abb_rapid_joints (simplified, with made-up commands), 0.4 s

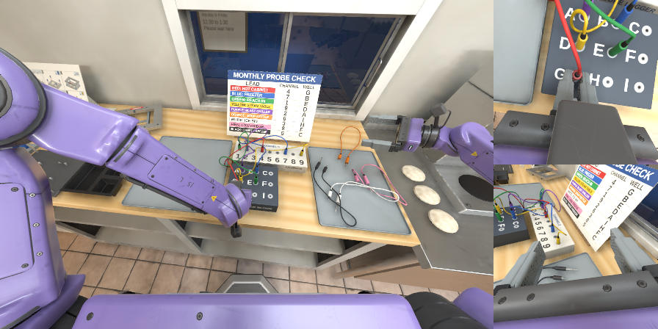R joints 131 83 42 82 11 -71 96, 563 -413 225, 52 81 -28, 85 -46 25, 94. L joints 141 4 47 134 -99 -55 143, 409 28 83, 60 -6 -80, -11 -99 0, 12. Torso joints 825. Base. Head 0 52. Camera 123 0 595, 62 0 -78, 0 -100 0
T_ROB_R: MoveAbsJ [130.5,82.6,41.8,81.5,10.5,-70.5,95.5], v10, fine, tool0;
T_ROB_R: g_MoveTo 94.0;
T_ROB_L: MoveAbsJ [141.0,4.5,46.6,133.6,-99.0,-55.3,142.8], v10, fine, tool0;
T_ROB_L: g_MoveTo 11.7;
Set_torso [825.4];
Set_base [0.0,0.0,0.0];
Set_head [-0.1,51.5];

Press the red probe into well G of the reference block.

T_ROB_R: MoveAbsJ [130.8,82.9,41.9,81.8,10.2,-70.6,95.9], v10, fine, tool0;
T_ROB_L: MoveAbsJ [141.5,5.2,46.9,133.6,-97.0,-54.1,140.2], v10, fine, tool0;
T_ROB_L: g_MoveTo 26.7;
Set_head [-0.1,51.4];
